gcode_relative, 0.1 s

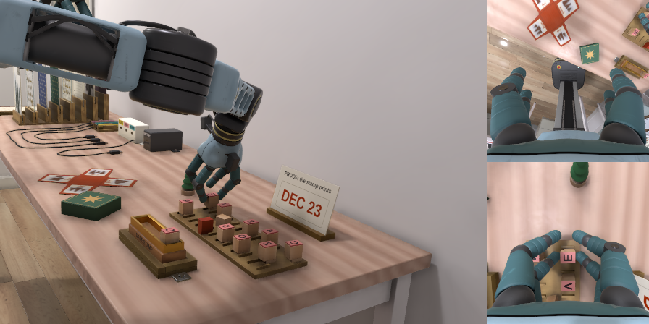R 577 -270 51, 18 40 -90, 91 -41 0, 14, tips 19 -17 131, 19 14 130, -19 19 132, -19 -19 132. L 451 11 328, 0 0 -100, 0 -100 0, 112, tips 19 66 131, 19 -66 131, -19 -66 131, -19 66 131. Camera -208 -823 348, 83 50 -24, 53 -85 6

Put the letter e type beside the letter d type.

T1 G91 G1 X-10.4 Y-3.3 Z9.9 A0.0 B0.0 C0.0 S19.6
